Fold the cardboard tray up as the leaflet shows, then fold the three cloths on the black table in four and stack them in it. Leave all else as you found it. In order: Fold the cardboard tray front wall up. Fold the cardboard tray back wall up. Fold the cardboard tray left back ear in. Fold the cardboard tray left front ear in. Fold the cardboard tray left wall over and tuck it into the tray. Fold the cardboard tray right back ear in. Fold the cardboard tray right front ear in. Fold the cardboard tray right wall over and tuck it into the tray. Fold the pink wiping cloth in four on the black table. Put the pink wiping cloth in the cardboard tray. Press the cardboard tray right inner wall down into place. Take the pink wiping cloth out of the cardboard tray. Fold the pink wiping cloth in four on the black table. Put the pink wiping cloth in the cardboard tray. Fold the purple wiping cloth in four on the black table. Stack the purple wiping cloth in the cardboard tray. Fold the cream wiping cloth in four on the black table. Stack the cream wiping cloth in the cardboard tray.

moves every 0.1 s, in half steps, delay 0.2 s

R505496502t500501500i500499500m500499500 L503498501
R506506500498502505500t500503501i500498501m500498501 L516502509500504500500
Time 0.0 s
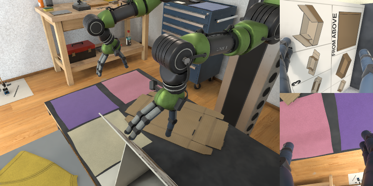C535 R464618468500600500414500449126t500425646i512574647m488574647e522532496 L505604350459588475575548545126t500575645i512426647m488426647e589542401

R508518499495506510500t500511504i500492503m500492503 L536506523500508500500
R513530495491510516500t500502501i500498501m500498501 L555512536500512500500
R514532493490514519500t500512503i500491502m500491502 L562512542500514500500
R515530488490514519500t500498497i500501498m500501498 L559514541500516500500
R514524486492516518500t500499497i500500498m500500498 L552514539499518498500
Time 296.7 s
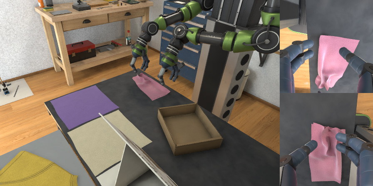C535 R496640508501600501580499560032t500476645i512525646m488525646e584553550 L532633468503600502421504439049t500534646i512467647m488468647e614562429

R499522498498506501500t500492503
R499522498
R499522498
R499522498
R500522500
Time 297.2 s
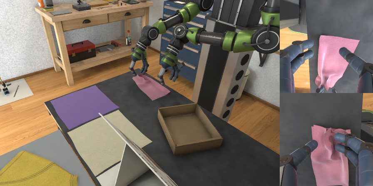C535 R495645507500600500584500554032t500474646i512524646m488524646e581554551 L532633468503600502421504439049t500534646i512467647m488468647e614562429

R500522500
R503520501
R502512499
hold
R500502500i500501501
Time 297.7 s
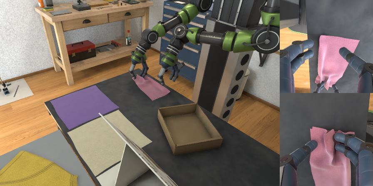C535 R495650507500600500584500554033t500474646i512524646m488524647e579555550 L532633468503600502421504439049t500534646i512467647m488468647e614562429

hold
hold
hold
Ri500501500
hold
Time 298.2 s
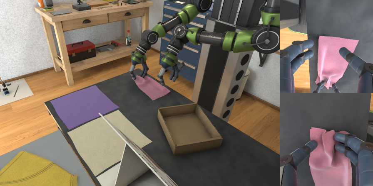C535 R495650507500600500584500554033t500474646i512524647m488525647e579555550 L532633468503600502421504439049t500534646i512467647m488468647e614562429

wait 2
R500502500
hold
R502504499
hold
R500504500
R495502498i500500501
R491502493
R486502490i500499500
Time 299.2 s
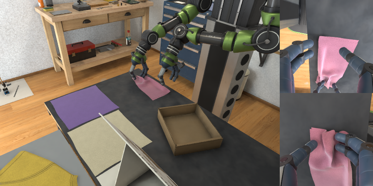C535 R495651507500600500584500554033t500474646i512525646m488525647e579555550 L533633468503600502421503439049t500534646i512467647m488468647e614562429

R483502487
R481502488
R481502488
R483502489
R486502490
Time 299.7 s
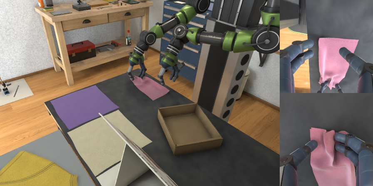C535 R492650505501600500584500554033t500474646i512524646m488525647e576557549 L532633468503600502421503439049t500534646i512467647m488468647e614562429

R489502493
R494502494t500498500i500502501m500502500
R499502498
Rt500495500i500505501m500504500
R505504502i500505500
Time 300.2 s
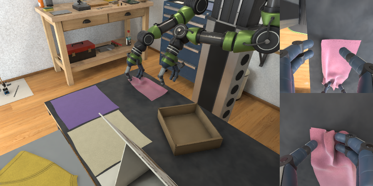C535 R489650503500600500584500554034t500474646i512525647m488525647e573558548 L533633468503600502421503439049t500534646i512467647m488468647e614562429

R508504504t500496500i500508500m500504500
R508502506i500508500m500503500
R508502506t500496500i500510501m500505500
R508502504t500496500i500509501
R508502504t500495500i500510501m500505500
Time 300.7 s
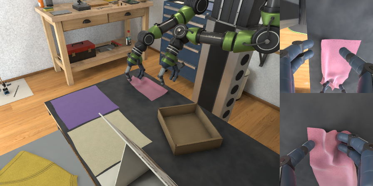C535 R490651504500600500584500554044t500469646i512530646m488530647e574558548 L532633468503600502421504439049t500534646i512467647m488468647e614562429

R508504504m500503500
R508504504t500496500i500509500m500504500
R508502504i500508500
R508502506t500496500i500509500m500505500
R508502506
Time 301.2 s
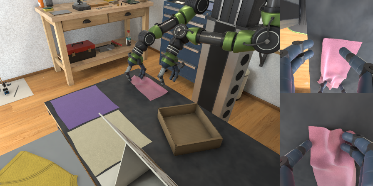C535 R491651504500600500584500554057t500463646i512539646m488536647e575557548 L532633468503600502421504439049t500534646i512467647m488468647e614562429

R508504506t500495500i500507500m500505500
R508502504m500503500
R508502504t500495500i500506501m500504500
R508502504t500497500
R508504504t500496500i500505501m500505500
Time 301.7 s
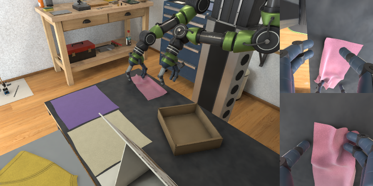C535 R492651505501600500584499554069t500457646i512547646m488541647e576557549 L532633468503600502421504439049t500534646i512467647m488468647e614562429

R508504504m500503500
R508504506t500496500i500505500m500505500
R508502506i500504500m500503500
R508502506t500496500i500505500m500505500
R508504504
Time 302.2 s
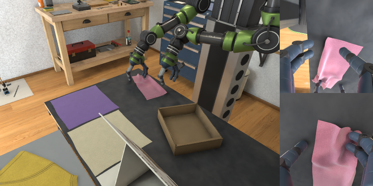C535 R493651506501600500584499554080t500452646i512551647m488547647e577556549 L533633468503600502421504439049t500534646i512467647m488468647e614562429

R508504504i500502500
Rm500501500
Rt500499500i500499500
R504502501
Ri500498500
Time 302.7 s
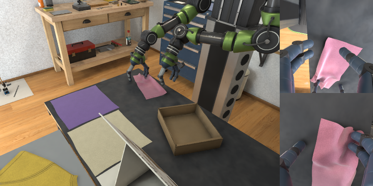C535 R494651506501600500584499554086t500449646i512554646m488550647e578556549 L533633468503600502421504439049t500534646i512467647m488468647e614562429

hold
Ri500498501
Ri500497501
hold
L500500500
R502500499t500502500i500495500m500498500 L495500498t500499500i500501500
R502486499t500507500i500494500m500494500 L472502493499502503500
R502470499t500503500i500496500m500496500 L448504487498504505500m500501500
R500460500t500506500i500495500m500495500 L434506483496504506500t500499500i500501500
R500460500t500514499i500488500m500489500 L432508482496504506500t500498500
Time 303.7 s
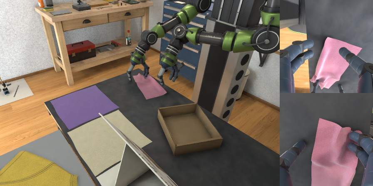C535 R494650506501600500584499554081t500451646i512550647m488548647e578556550 L531634468503600502421503439049t500533646i512468647m488468647e613562430

R500468500t500503500i500497500m500497500 L434508483496506508500t500495499i500504499m500504499
R499476498t500511499i500491500m500490500 L437510484496506508500t500499500i500501500m500501500
R496486499499500503500t500497500i500499500m500501500 L441510485496506508500t500494499i500505499m500505499
R491494499496498506500t500501500i500496500m500497500 L446510485496504506500t500499500i500500501m500501500
R487498500494498508500i500498500 L450512486496504508500t500496500i500503500m500503500
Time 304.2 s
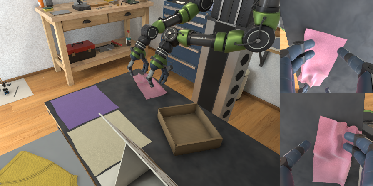C535 R494643506500600500584500554063t500461645i512541647m488540647e581554551 L517635464499600499418498442043t500530645i512470646m488470646e607563435

R485498499494498508500t500504500i500495500m500495500 L455512488496504508500t500499500i500500501m500500501
R483498500494498508500t500501500i500499500m500499500 L462514490494506508500t500501500i500501500
R481500500494498508500t500508499i500494499m500494499 L468512492t500499500i500501500m500501500
R481500500494498508500t500504500i500496500m500496500 L472514493496506506500t500501501
R482500502494498508500t500505500i500495500m500495500 L478514493496504508500t500499500
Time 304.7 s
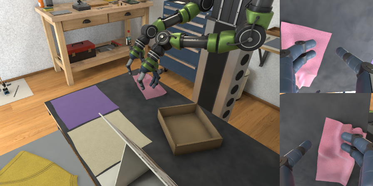C535 R491642506495600496583506555055t500463645i512536647m488536647e582554549 L506638461494600496417493445038t500527645i512472647m488472647e600564439

R485498501495498510500t500504500i500496500m500496500 L485514495496506508500i500502500m500502500
R491500503496498508500t500504500i500495500m500495500 L491514499496504508500i500501500m500501500
R496502501t500504500i500495500m500495500 L497516499t500495499i500503499m500503499
R500506500499500503500t500504500i500495500m500495500 L500516500t500499500i500501500m500501500
R502510499t500504499 L502518499t500495499i500505499m500505499
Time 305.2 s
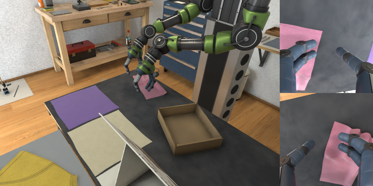C535 R487642506489599493582513556042t500470645i512530646m488529646e582554546 L501641460489599494415487449036t500527645i512474647m488474647e598563440

R503516501t500511497i500492498m500492498 L503518501t500501500i500499500m500499500
R503520501t500501500i500498500m500498500 L503520501t500496499i500503499m500503499
R503524501t500505499i500495499m500495499 L504522501t500501501i500499501m500499501
R504526501t500497502i500502501m500502501 L504522501t500496500i500504500m500504500
R505526502t500504500i500497500m500497500 L505520502t500491497i500508498m500508498
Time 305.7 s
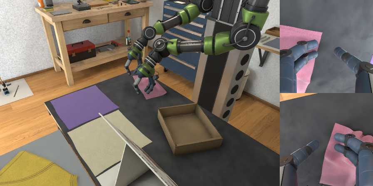C535 R487645506488599492581514556026t500479644i512522645m488522646e582555546 L501645460488599493415486449031t500524645i512476646m488476646e597563440

R505518502t500497501i500501501m500502501 L503514503t500501500i500501500m500501500
Rt500498501 Lt500504501m500498501
hold
Ri500501500
hold
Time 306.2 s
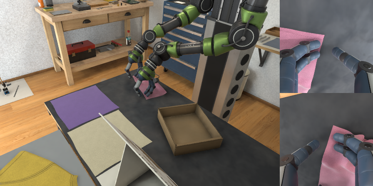C535 R488649507488599492582514556027t500477645i512522646m488522646e580555545 L501649460488599493415486449025t500521644i512479646m488479646e596563441

Li500499500
R500500500 L502500499
R500502500 L500502500
L500504500
R502502499 L500504500
R502502499 L502504499
R501504497 L501506497
L499506498m500499500
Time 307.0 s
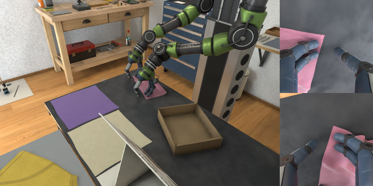C535 R487650507488599492582514556029t500476646i512523646m488523647e580556545 L501650461488599493415486449029t500524645i512477646m488478647e595563441

R499504498 L497506497500502500500
R499502498 L494504496i500499501
R497502497 L492504494500504500500m500498501
R496502495 L487502492498506501500
R494502494500498500500i500501501 L483502489498508501500m500498501
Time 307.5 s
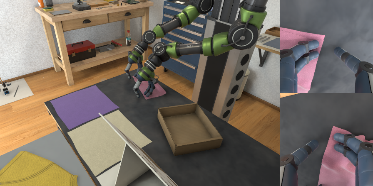C535 R487650507488599492581514556029t500476646i512522646m488522646e580556545 L501650460488599493415486450029t500524645i512478646m488478646e595563441

R494502494m500502501 L479502488500508500500i500499501
R493502492 L476502487500508500500
R492502490 L472502487500510500500
R492500490 L469500485499512503500
R492500488i500501500 L467500484501512502500
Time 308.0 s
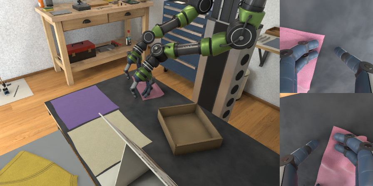C535 R486650505488599492581514557030t500476646i512523647m488523647e578556545 L497650459488599494412487454030t500524645i512477647m488477647e593563441

R489500487498498501500 L467500484500512500500
R489500487 L465500485500512500500
R489500487 L463498486498514501500
R491500486 L463498486501514502500
R491500486500498500500 L462498484501514502500
